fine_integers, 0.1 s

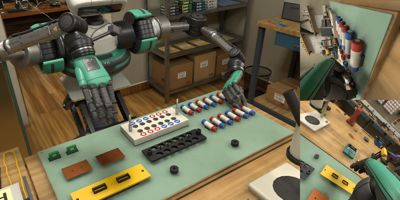R 573 -177 1091, 0 0 -100, 100 2 0, 96, tips 15 -12 123, 21 106 124, 4 106 125, -13 107 122, -28 104 102. L 538 378 903, 79 2 -62, -3 100 0, 7, tips 15 -31 125, 15 -61 126, 6 -43 74, -10 -40 66, -22 -39 60. Base. Camera 1207 -392 1475, -76 43 -49, 50 87 -3
57269,-17670,109111,21989,22427,8,9600,1496,-1206,12306,2111,10567,12423,395,10634,12532,-1254,10671,12162,-2815,10437,10222,53805,37774,90338,-314,22358,119,650,1510,-3085,12460,1541,-6122,12568,620,-4350,7416,-962,-4043,6611,-2163,-3924,5964,0,0,0

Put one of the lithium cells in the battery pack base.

57283,-17670,109102,21990,22428,6,9600,1492,-1200,12307,2112,10562,12425,393,10631,12533,-1256,10666,12164,-2815,10434,10224,53832,37730,90701,-317,22358,120,0,1612,-4053,12212,1692,-5345,12350,620,-4348,7118,-962,-4043,6313,-2066,-3923,5666,2,-18,-1
